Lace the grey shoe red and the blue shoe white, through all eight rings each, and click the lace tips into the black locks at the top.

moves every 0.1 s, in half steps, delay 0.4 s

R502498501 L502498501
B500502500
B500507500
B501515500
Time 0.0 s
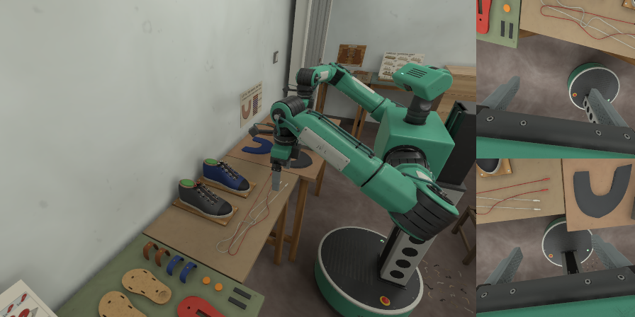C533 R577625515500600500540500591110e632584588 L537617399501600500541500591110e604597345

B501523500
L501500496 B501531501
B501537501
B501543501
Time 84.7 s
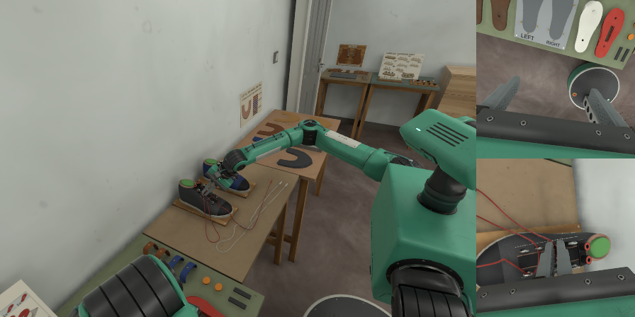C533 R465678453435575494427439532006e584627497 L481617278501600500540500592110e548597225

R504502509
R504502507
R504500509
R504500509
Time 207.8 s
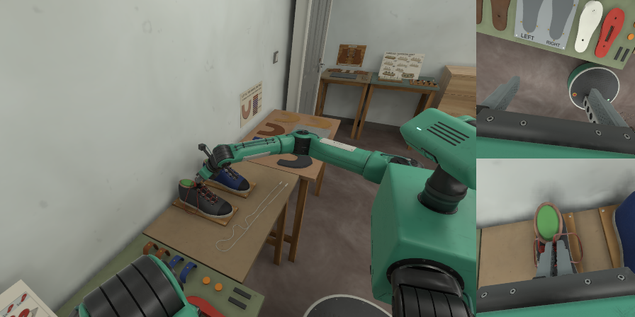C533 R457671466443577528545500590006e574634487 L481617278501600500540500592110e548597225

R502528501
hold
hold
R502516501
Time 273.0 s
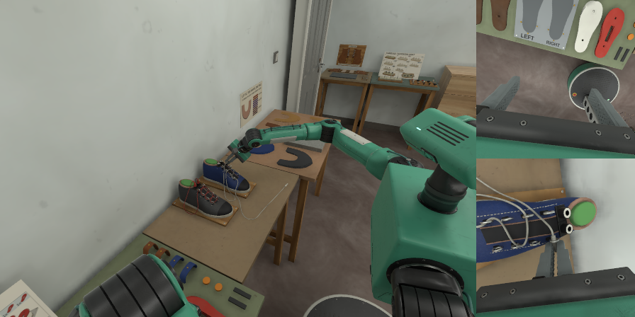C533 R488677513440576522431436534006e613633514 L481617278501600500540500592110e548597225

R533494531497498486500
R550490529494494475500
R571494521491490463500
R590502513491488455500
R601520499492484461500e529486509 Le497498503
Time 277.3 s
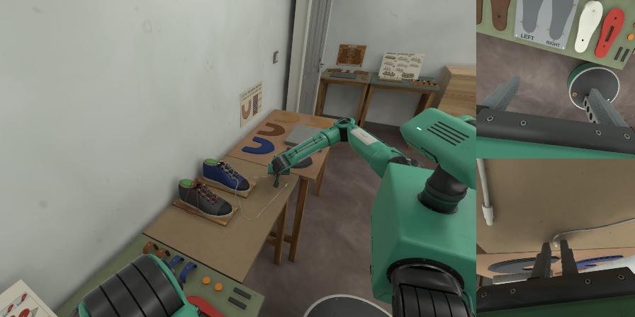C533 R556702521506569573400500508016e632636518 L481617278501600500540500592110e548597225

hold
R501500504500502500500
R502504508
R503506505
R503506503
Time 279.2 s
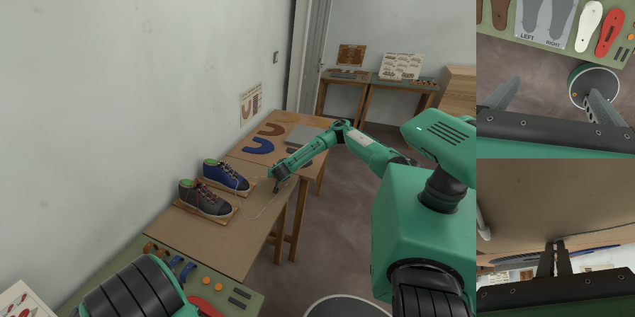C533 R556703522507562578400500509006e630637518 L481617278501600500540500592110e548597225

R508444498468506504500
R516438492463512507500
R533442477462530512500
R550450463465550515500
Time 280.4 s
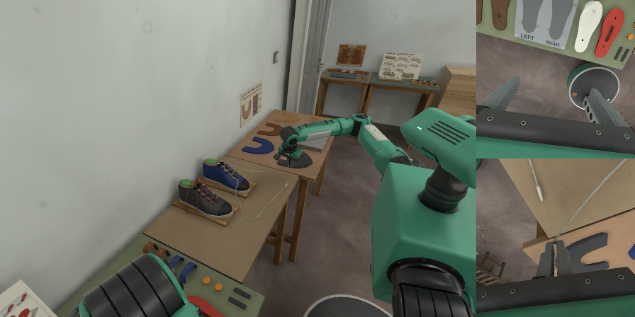C533 R573680509520596522430498571006e652629520 L481617278501600500540500592110e548597225

R401448525491530523500
R401452525492530525500e439484495
R399456525492530527500e440482492
R399462525494530526500
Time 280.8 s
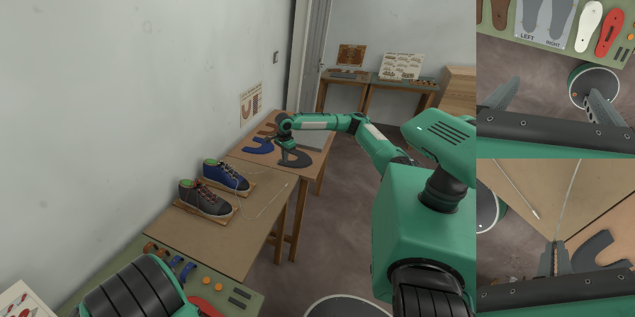C533 R557669511510599506454499589006e643627520 L481617278501600500540500592110e548597225

R397470524496532526500
R395474524497534528500
R395480524499534529500
R397484524501534529500e442496484
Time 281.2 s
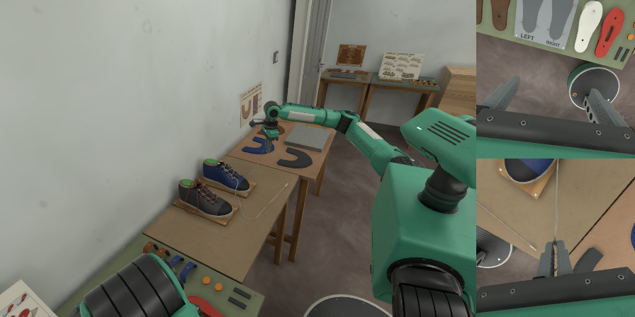C533 R535660516492600499475499597006e630624518 L481617278501600500540500592110e548597225

R397490518501534529500e442498482
R401494508501534531500e446504483
R414504493505534530500
R426514477507532527500
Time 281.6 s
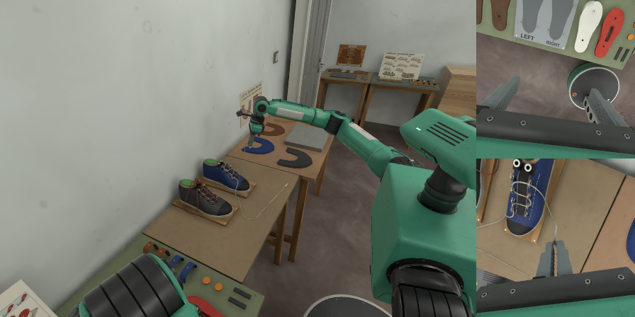C533 R512656522473596501501499600006e617624515 L481617278501600500540500592110e548597225

R439522464508530525500
R450524457507526521500
R458526457507524519500
R466528461506520517500
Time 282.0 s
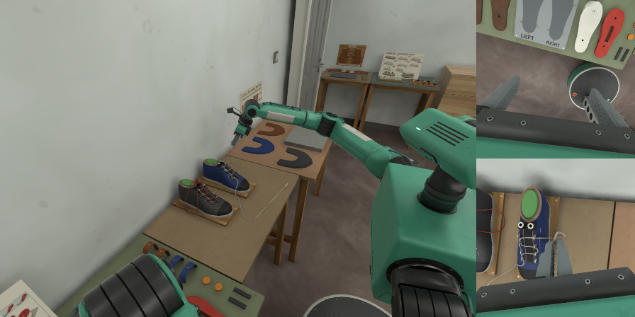C533 R493657520455588513526499597006e609625512 L481617278501600500540500592110e548597225

R480530476503514512500
R494528491e491510496
R502514500e498504499
R504504501e498500499
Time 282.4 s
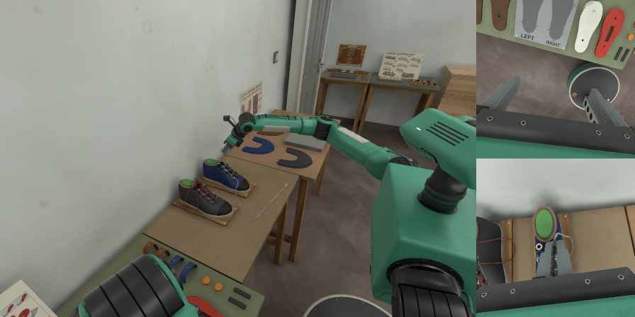C533 R482662511446580526543499590006e603629509 L481617278501600500540500592110e548597225

hold
hold
hold
hold
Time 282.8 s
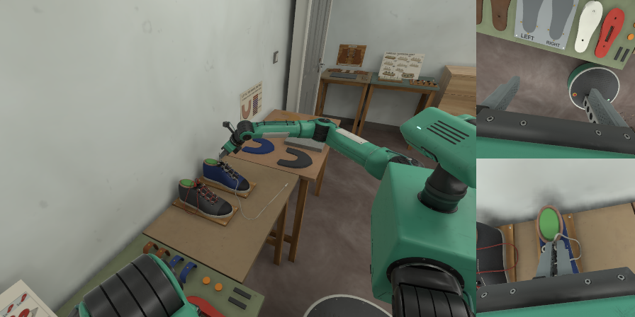C533 R481666510445579528545500589006e603630509 L481617278501600500540500592110e548597225

hold
R502504501
R502510501500498500500
R502512501
R502510501
R504508501
R504508499
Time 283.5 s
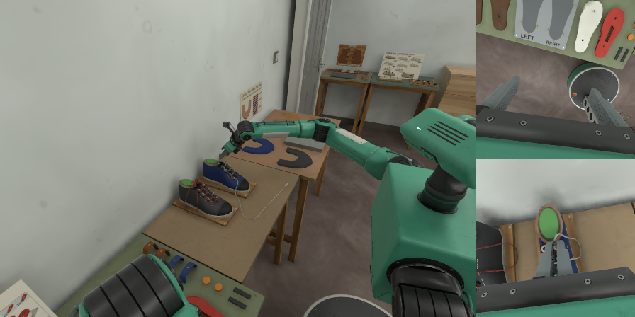C533 R481667510445579528545500589006e603630509 L481617278501600500540500592110e548597225

R502510500
R502514500
R502514500500498498500
hold
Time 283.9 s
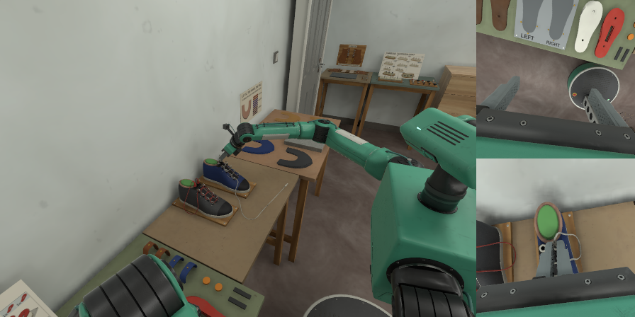C533 R481669510445579527545500590006e603631510 L481617278501600500540500592110e548597225

hold
hold
R502504501
R502496501
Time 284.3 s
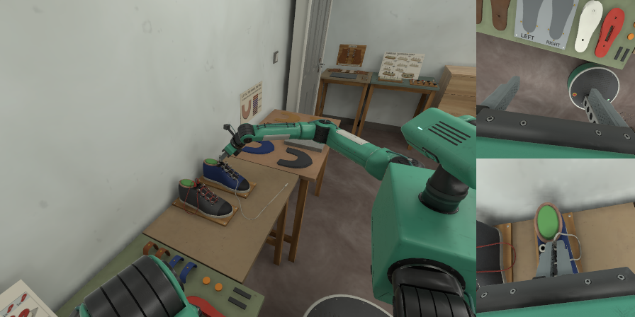C533 R481669510444578528544500590006e604632510 L481617278501600500540500592110e548597225

R504494499
hold
R505500497
R504506499
R502510500
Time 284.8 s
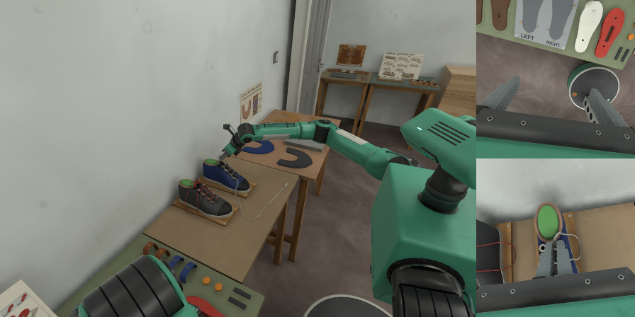C533 R481669510445579527544500590006e603631509 L481617278501600500540500592110e548597225

R502510501
hold
hold
hold
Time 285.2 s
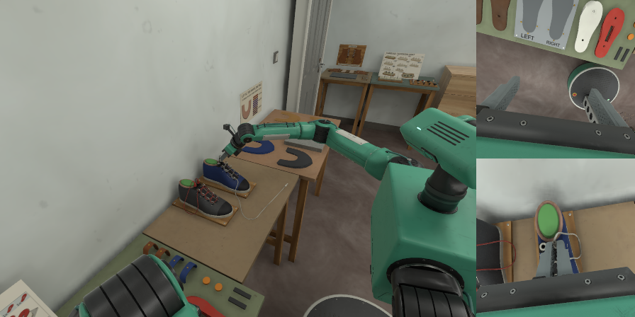C533 R482670510445579527544500590006e604632510 L481617278501600500540500592110e548597225

R502508501
R502512501
R502516501
R502520501
R502522501
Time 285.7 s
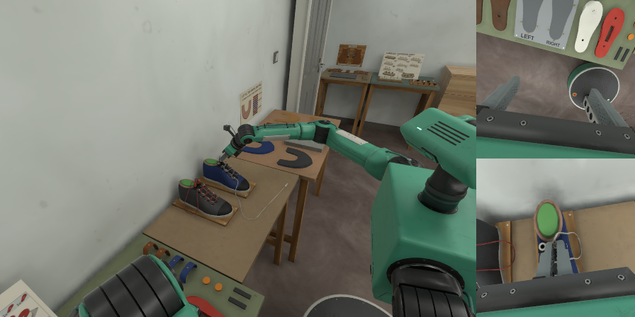C533 R482671510444579527544500590006e604632510 L481617278501600500540500592110e548597225

R502524501
R502526501
R502526501
hold
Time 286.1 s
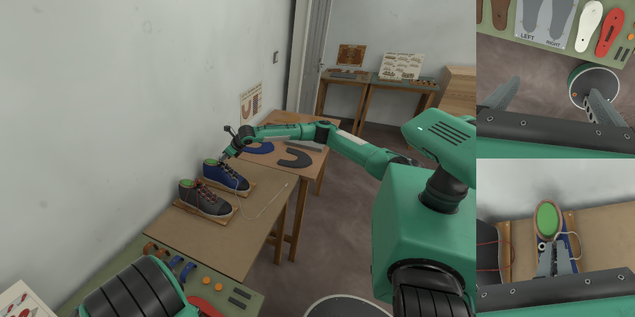C533 R482671510444578528544500590006e604633510 L481617278501600500540500592110e548597225

hold
R502520501
R502512501
R502504501
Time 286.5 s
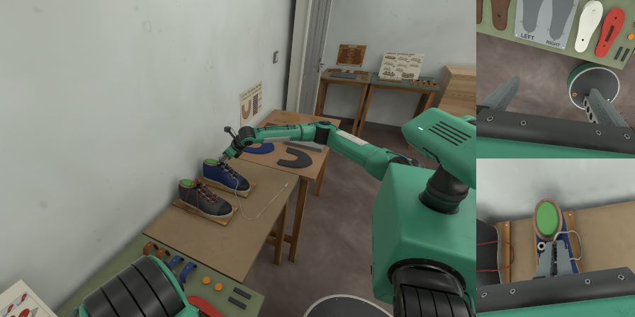C533 R482672510443577528544500590006e604634510 L481617278501600500540500592110e548597225

R502498501
hold
hold
R502498500500502500510
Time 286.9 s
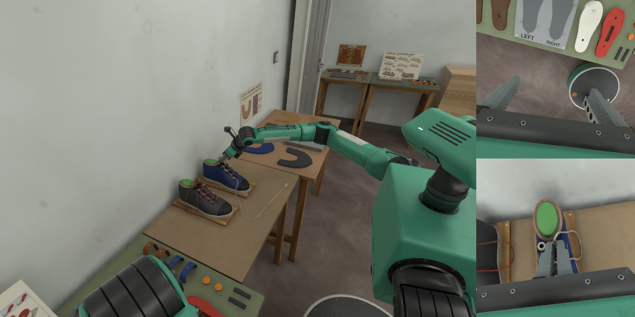C533 R482672510444578527544500590006e604633510 L481617278501600500540500592110e548597225

R502498500500502500508e498492499
R502498500500500500500e498494499
hold
R510490498
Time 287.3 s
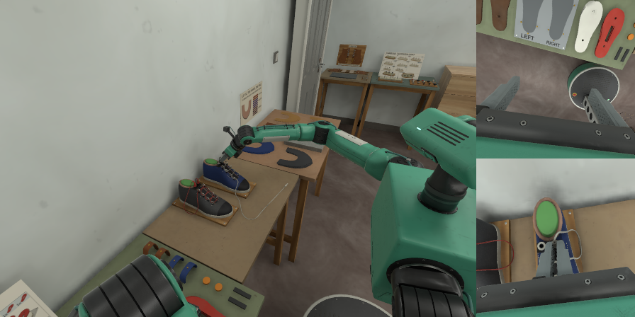C533 R482672510445579527544500590006e603633510 L481617278501600500540500592110e548597225

R519474493
R536464489498492490500
R556464486493480473500
R570472484489468455500
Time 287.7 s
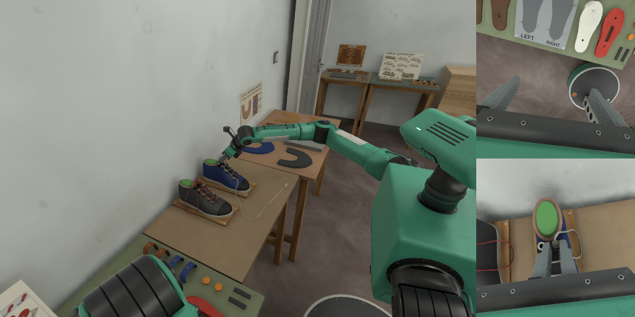C533 R482672510445579527544500590014e604632510 L481617278501600500540500592110e548597225

R577484485488462443500
R583496485487454441500e485472491
R593506483488448445500
R605518484493444454500
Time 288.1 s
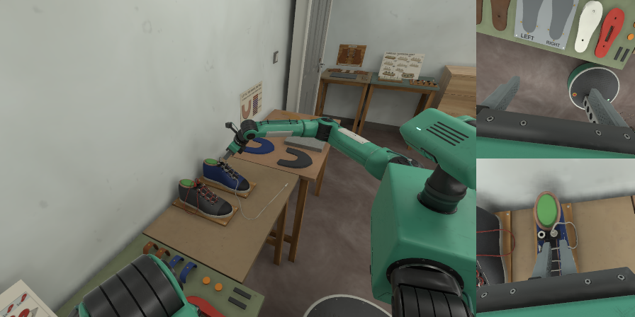C533 R491665507454587520535497594014e607627511 L481617278501600500540500592110e548597225

R613532484497442470500
R615544483500442482500
R612552484500444492500e585522528
R603558484500448498500e586522524
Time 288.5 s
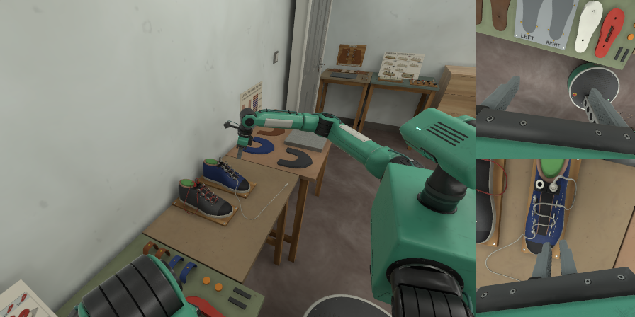C533 R509665504489599502499498600014e608624511 L481617278501600500540500592110e548597225

R595560484500452500500e585518518
R587560484500458498500e574522515
R579556486500462498500e566520508
R572556490500464500500
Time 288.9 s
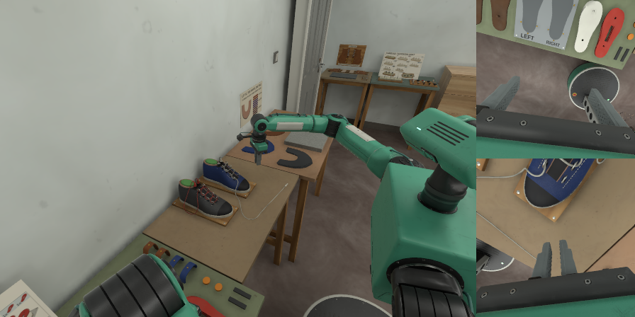C533 R533675500500600500458500591014e626628517 L481617278501600500540500592110e548597225

R568554491500468500500
R558546492500472500500
R544536493500480500500
R526522496500488500500
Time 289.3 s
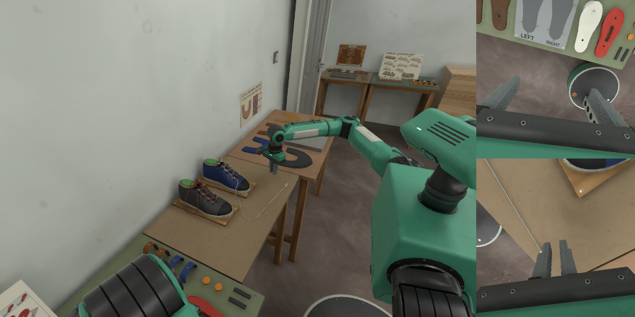C533 R551688497500600500432500574014e642633520 L481617278501600500540500592110e548597225

R512508497
hold
hold
hold
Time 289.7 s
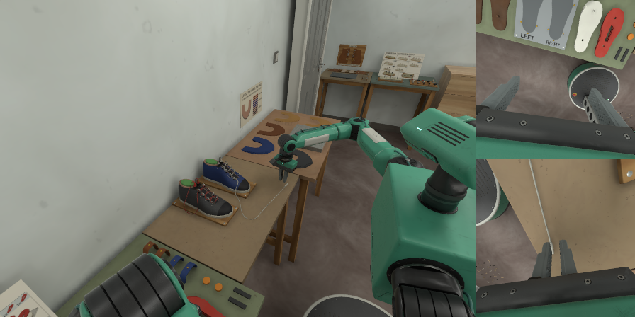C533 R561697496500600500420500560014e651635520 L481617278501600500540500592110e548597225

hold
hold
R500498500
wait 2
R502498500
hold
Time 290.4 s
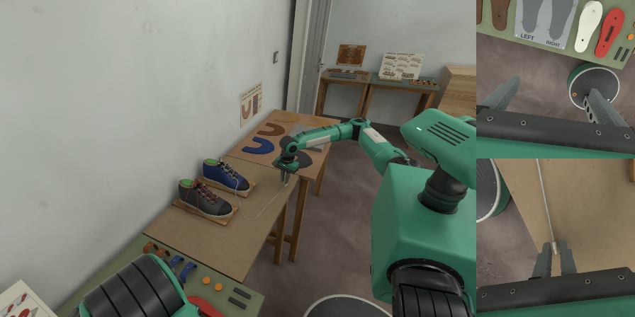C533 R562697496500600500419500559014e651635520 L481617278501600500540500592110e548597225

R503506497
R507518496500502500500
R507526496
R505526497500502500500
R504522499500502500500
R504520499
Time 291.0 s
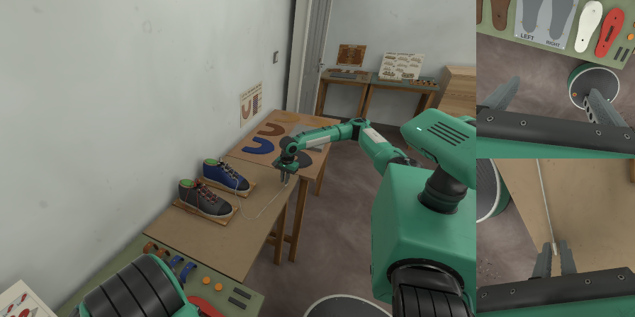C533 R562699495500600500420500559014e651635520 L481617278501600500540500592110e548597225

R502514500
hold
hold
hold
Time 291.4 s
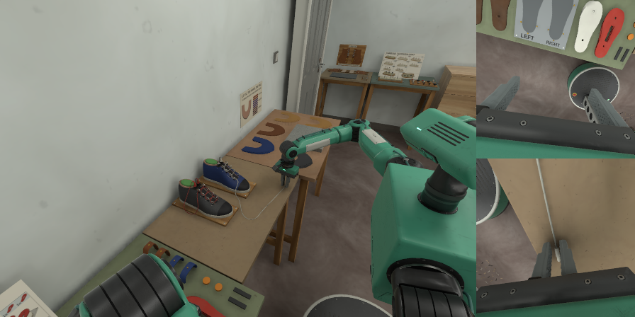C533 R563705495500600500420500560014e651637519 L481617278501600500540500592110e548597225

R502498500500500500487
hold
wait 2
R502488501
R505470505
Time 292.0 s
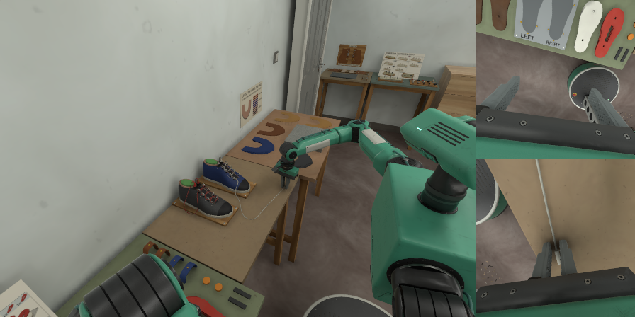C533 R563705495500600500420500560006e651637519 L481617278501600500540500592110e548597225

R498448500
R480430486500496500500e476480502
R459420467500494500500e449476502
R439418453500494502500
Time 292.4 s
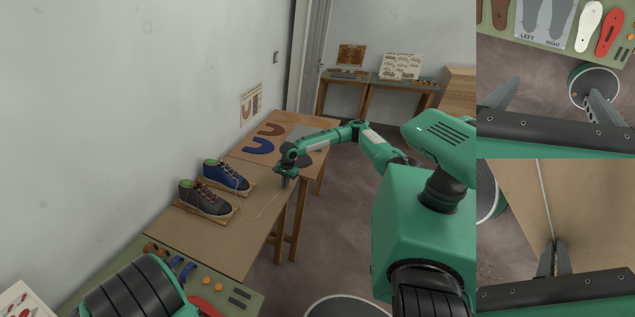C533 R563704495500600500420500560006e652636519 L481617278501600500540500592110e548597225

R424428445501492504500
R415440439500492508500
R408454436501492512500
R404468437502492516500e406488480
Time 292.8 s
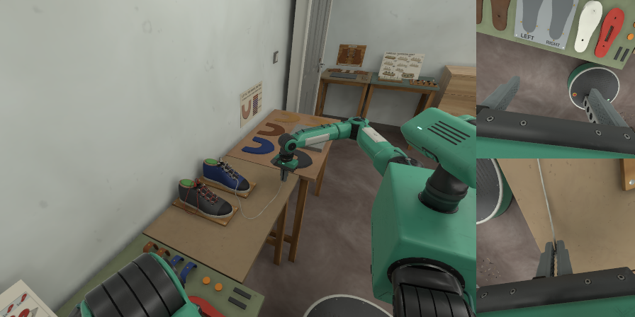C533 R557689491500600500419500558006e642632520 L481617278501600500540500592110e548597225

R401476449501492520500e416490478
R397484466500492525500e431496478
R400496494499490529500
R407506523498490532500
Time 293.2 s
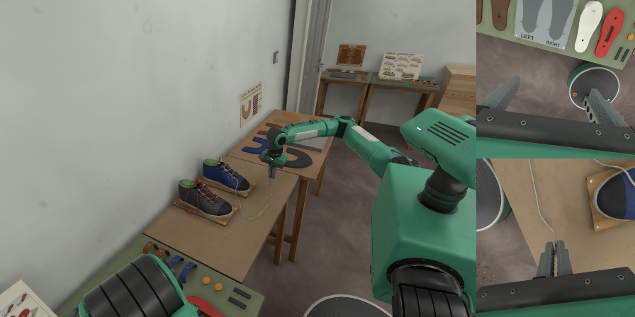C533 R537677478493600501416494553006e622629516 L481617278501600500540500592110e548597225

R423514546498492532500
R438522557496492532500
R455526559495492530500
R469528557495492528500
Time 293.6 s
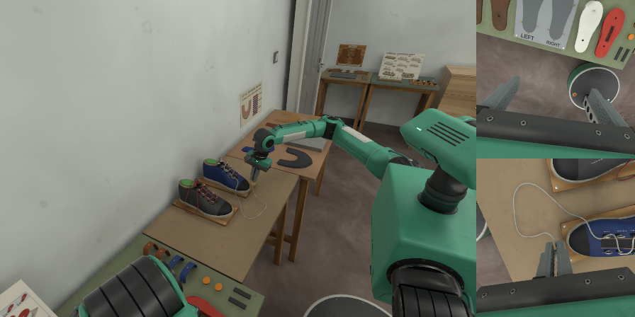C533 R515675472476597500414479547006e611630513 L481617278501600500540500592110e548597225

R480524550496492526500e531526509
R487520540497492519500e524518506
R494514526499496513500e517514504
R499506513500498506500e504506501
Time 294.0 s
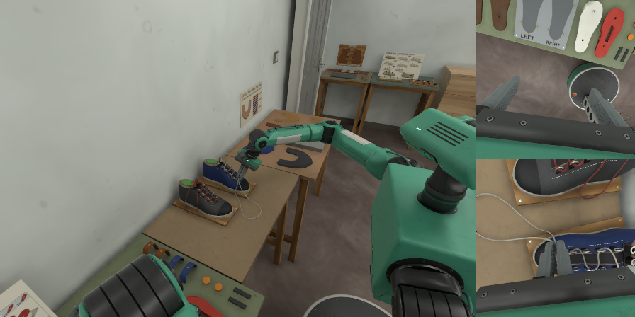C533 R502680483456590494418463543006e615637514 L481617278501600500540500592110e548597225

hold
hold
hold
hold
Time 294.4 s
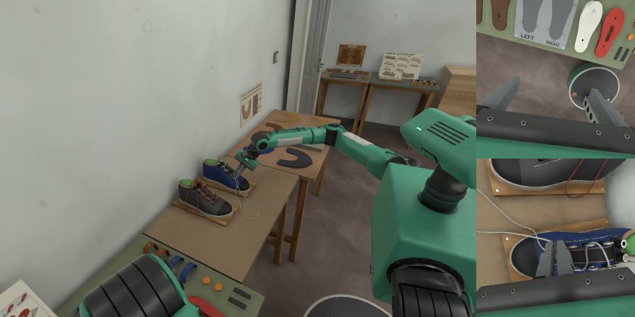C533 R499684490446583490421453540006e619640515 L481617278501600500540500592110e548597225

R502500501
R503502503
R501504506
R502504508
R502506510
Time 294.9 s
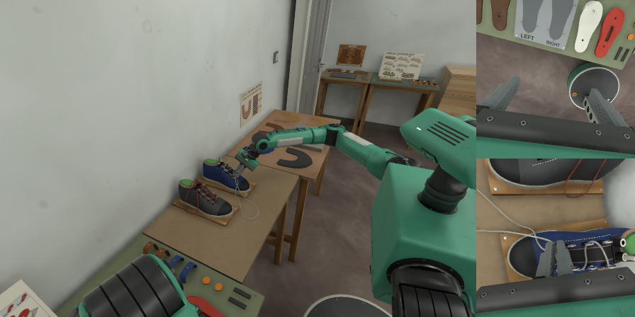C533 R499684490445583490421453540006e620640515 L481617278501600500540500592110e548597225

R504504509
R504502509
R505502511
R507502511
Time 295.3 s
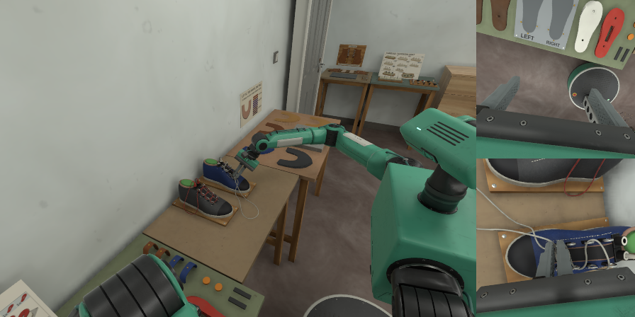C533 R499685492445583490421453540006e620640515 L481617278501600500540500592110e548597225

R504502509
R503502505
R503502505
R504500507
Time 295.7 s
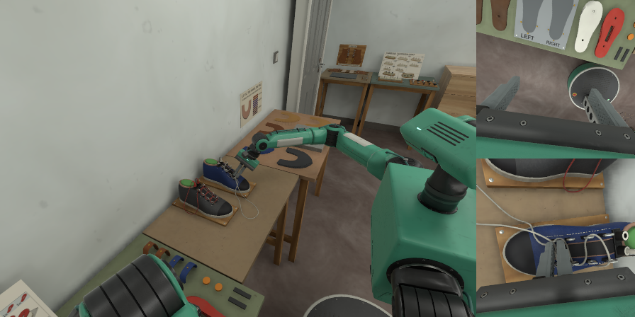C533 R499686494445583490421453540006e621641516 L481617278501600500540500592110e548597225

R506498507
R505496505
R505496503
R505496503
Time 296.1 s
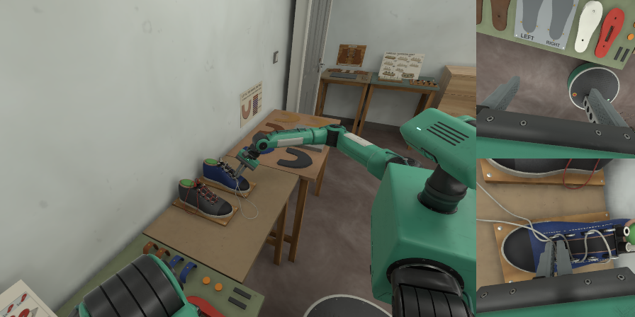C533 R500687496446583490421453540006e621641516 L481617278501600500540500592110e548597225

R506498507
R506500509502502500500
R504502507511506495500
R503502505520512489500
R500502502525514485500
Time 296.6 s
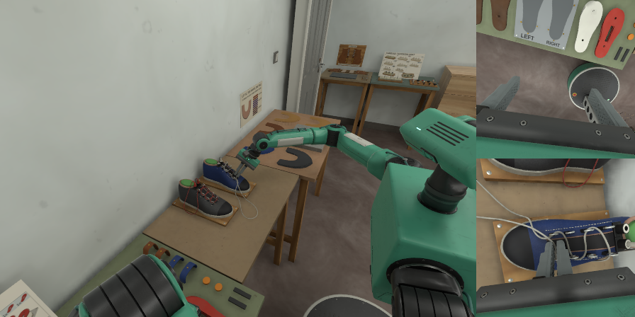C533 R500687496445583489421453540006e622641516 L481617278501600500540500592110e548597225

R501504504526516487500
R501502506524516490500
R503502505522514488500
R503500503513508493500
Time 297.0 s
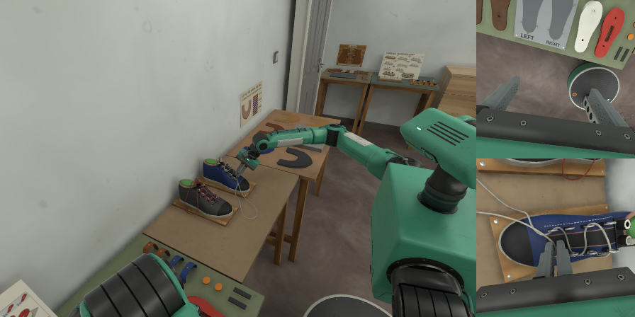C533 R501688498450586501421454540006e618639515 L481617278501600500540500592110e548597225

R502500501
hold
hold
R502498501500500500510
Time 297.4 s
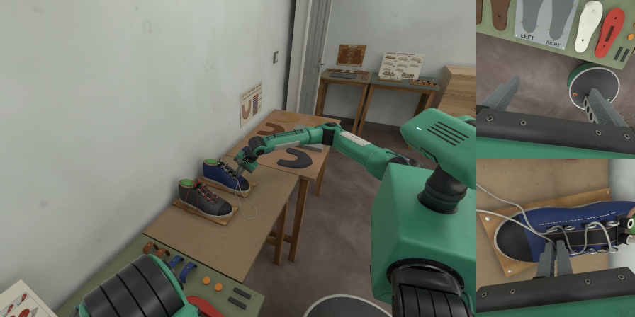C533 R500688499458588521421453540006e612637513 L481617278501600500540500592110e548597225

R502498501500500500508
hold
hold
R506494499
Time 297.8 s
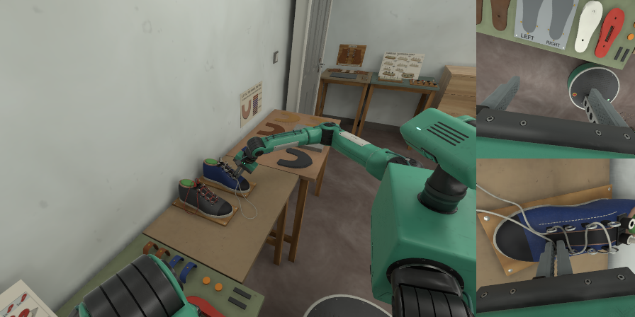C533 R500688499458588521421453540006e612637513 L481617278501600500540500592110e548597225

R509484496
R514478499
R517480512
R518490522
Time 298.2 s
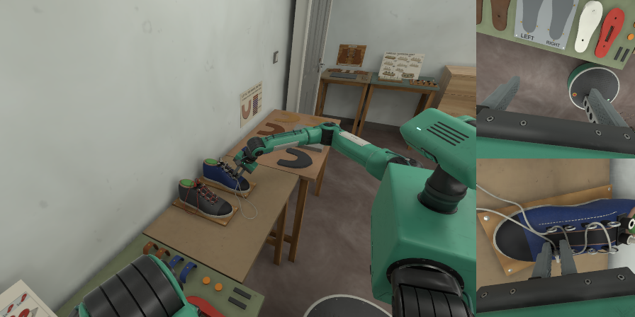C533 R500688499458588521421453540014e613637513 L481617278501600500540500592110e548597225

R517496525e514494505
R513500519e511496503
Re504500501
hold
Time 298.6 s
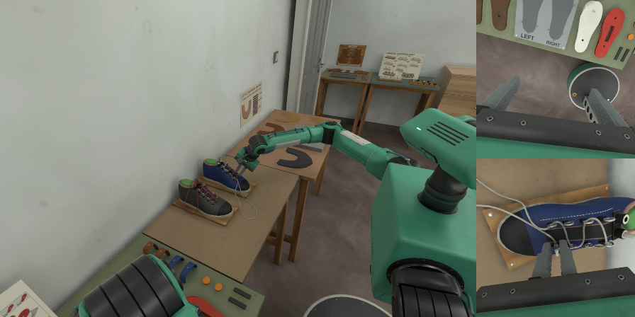C533 R503685500458588521421453540014e616636514 L481617278501600500540500592110e548597225

hold
hold
R500502502491496506500
R499508504482494511500
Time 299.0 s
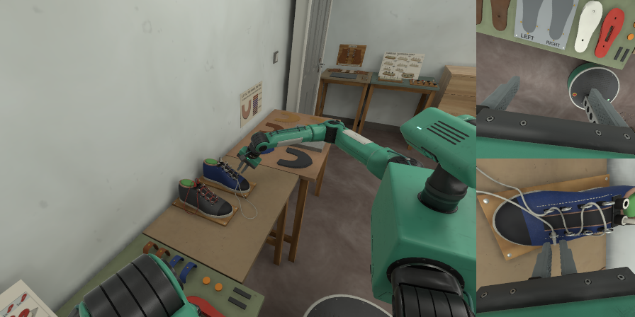C533 R505685503458588521421453540014e618635515 L481617278501600500540500592110e548597225

R500512508476494512500
R498514507476494512500
R494514501486494510500
R494514500495498505500
